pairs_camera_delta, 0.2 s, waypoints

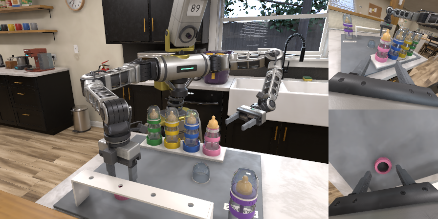R -120 201 616, 3 94 33, 85 15 -50, 70. L 291 58 868, -81 37 -46, -57 -26 78, 68. Base. Camera 450, -2 -94 -33

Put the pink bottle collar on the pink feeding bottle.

R: position x=+2 y=+20 z=+9 rotation rx=-0.3 ry=+0.2 rz=+0.5 | L: position x=+0 y=+0 z=+0 | base forward=+0 left=+0 turn_left=+0.0
